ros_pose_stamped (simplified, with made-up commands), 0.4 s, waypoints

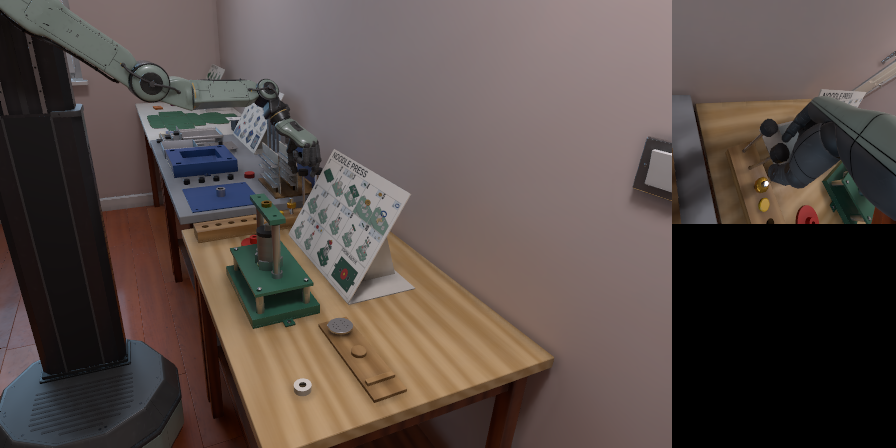R 55 742 941, 0 0 -100, 76 66 0, 28, tips 20 24 149, 19 89 150, 8 53 89, -13 48 79. Base. Camera 1431 277 1397, -84 36 -40, 38 93 3
pose: {position: {x: 0.0546, y: 0.7419, z: 0.9413}, orientation: {x: 0.415, y: 0.910, z: 0.002, w: 0.001}}
gripper: {position: 0.0279}
thumb: {thumb_x: 0.0197, thumb_y: 0.0238, thumb_z: 0.1488}
index: {index_x: 0.0195, index_y: 0.0891, index_z: 0.1500}
middle: {middle_x: 0.0081, middle_y: 0.0525, middle_z: 0.0895}
ring: {ring_x: -0.0132, ring_y: 0.0483, ring_z: 0.0792}
base: {forward: 0.0000, left: 0.0000, turn_left: 0.000}

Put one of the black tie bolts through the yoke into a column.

pose: {position: {x: 0.0547, y: 0.7418, z: 0.9408}, orientation: {x: 0.415, y: 0.910, z: 0.003, w: 0.001}}
gripper: {position: 0.0241}
thumb: {thumb_x: 0.0198, thumb_y: 0.0273, thumb_z: 0.1488}
index: {index_x: 0.0195, index_y: 0.0856, index_z: 0.1500}
middle: {middle_x: 0.0079, middle_y: 0.0525, middle_z: 0.0894}
ring: {ring_x: -0.0133, ring_y: 0.0482, ring_z: 0.0791}
